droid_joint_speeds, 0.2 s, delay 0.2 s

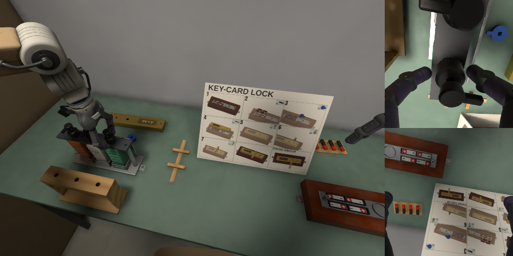R joints -18 138 37 119 -72 43 60, 310 -357 374, 0 0 -100, 0 100 0, 126, tips 0 -74 146, 0 74 147. L joints 102 38 -112 90 -71 10 -36, 437 293 172, 4 -7 -100, 100 2 4, 40, tips 0 29 146, 0 -28 146. Torso joints 616. Base. Head 3 49. Camera 94 4 633, 66 3 -75, 5 -100 0

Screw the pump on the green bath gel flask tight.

[0.00, 0.00, 0.00, 0.00, 0.00, 0.00, 0.00, 0.00, 0.000, 0.000, 0.000, 0.000, 0.000, 0.000, 0.08, -0.15, -0.13, 0.01, -0.03, -0.04, 2.18, 0.69, 0.000, 0.000, 0.000, 0.000, 0.000, 0.000, -0.001, 0.000, 0.000, 0.00, 0.00, 0.00]
